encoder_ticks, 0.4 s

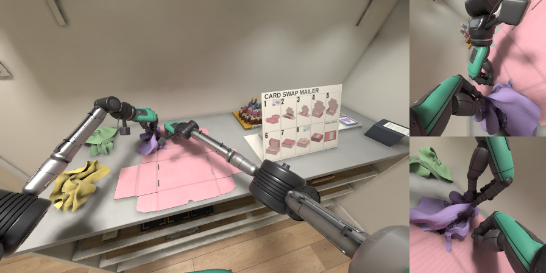R joints 63 0 -58 50 31 -32 16, 690 107 17, 29 19 -94, 79 51 34, 0, tips 14 50 121, 22 52 126, 5 52 124, -12 51 122, -28 53 109. L joints 60 28 -35 70 63 -64 -55, 681 181 84, 34 10 -94, -41 91 -5, 0, tips 21 -45 123, 23 -57 127, 4 -41 121, -13 -47 122, -27 -49 109. Torso joints 230. Base. Head -6 33. Camera 148 -10 489, 75 -8 -66, -10 -99 1
2770,2042,1387,2617,2401,1681,2228,0,14,50,121,22,52,126,5,52,124,-12,51,122,-28,53,109,2726,2371,1652,2842,2770,1318,1419,0,21,-45,123,23,-57,127,4,-41,121,-13,-47,122,-27,-49,109,230,0,0,2048,1982,2425

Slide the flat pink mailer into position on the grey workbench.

2765,2024,1374,2565,2409,1691,2211,0,21,82,100,19,28,113,5,42,119,-12,51,122,-27,54,109,2740,2374,1657,2851,2775,1303,1429,0,22,-83,99,18,-24,111,5,-37,119,-13,-47,122,-27,-49,109,230,0,0,2048,1983,2425
